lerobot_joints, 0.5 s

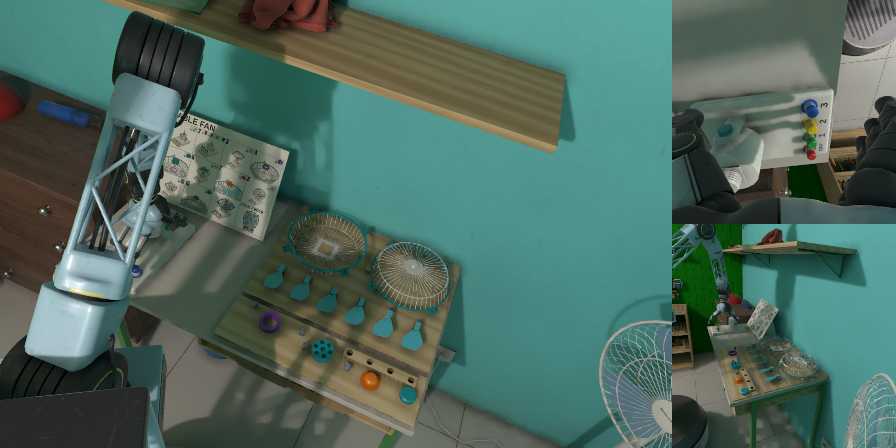R joints 28 42 28 120 -37 29 -111, 605 -41 109, -3 3 -100, -74 67 4, 152, tips 0 -114 160, 30 117 161, 0 117 161, -30 115 162. Torso joints 567. Camera -314 -244 1151, 67 -22 -71, -18 -97 14
{"j1.pos": 28.4, "j2.pos": 41.6, "j3.pos": 28.2, "j4.pos": 120.0, "j5.pos": -36.9, "j6.pos": 28.9, "j7.pos": -110.5, "grip.pos": 100, "thumb_x.pos": 0.0, "thumb_y.pos": -114.1, "thumb_z.pos": 160.1, "index_x.pos": 30.3, "index_y.pos": 117.0, "index_z.pos": 160.8, "middle_x.pos": 0.0, "middle_y.pos": 116.5, "middle_z.pos": 161.2, "ring_x.pos": -30.3, "ring_y.pos": 115.5, "ring_z.pos": 161.6, "t1.pos": 567.4}

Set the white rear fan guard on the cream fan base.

{"j1.pos": 37.4, "j2.pos": 41.5, "j3.pos": 26.0, "j4.pos": 115.9, "j5.pos": -32.2, "j6.pos": 30.8, "j7.pos": -109.7, "grip.pos": 100, "thumb_x.pos": 0.0, "thumb_y.pos": -97.9, "thumb_z.pos": 172.4, "index_x.pos": 30.3, "index_y.pos": 98.2, "index_z.pos": 173.0, "middle_x.pos": 0.0, "middle_y.pos": 97.1, "middle_z.pos": 174.3, "ring_x.pos": -30.3, "ring_y.pos": 96.7, "ring_z.pos": 174.5, "t1.pos": 567.4}
